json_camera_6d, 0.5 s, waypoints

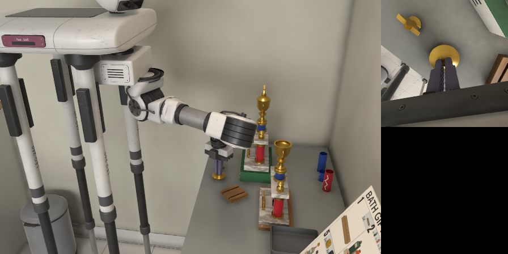R 118 182 1503, 3 90 43, 76 26 -59, 5. Base. Camera 856, -3 -90 -44
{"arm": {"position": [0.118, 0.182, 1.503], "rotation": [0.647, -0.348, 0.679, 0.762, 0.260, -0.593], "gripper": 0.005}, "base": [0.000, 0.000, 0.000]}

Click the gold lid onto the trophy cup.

{"arm": {"position": [0.143, 0.051, 1.397], "rotation": [0.647, -0.348, 0.679, 0.762, 0.260, -0.593], "gripper": 0.000}, "base": [0.000, 0.000, 0.000]}
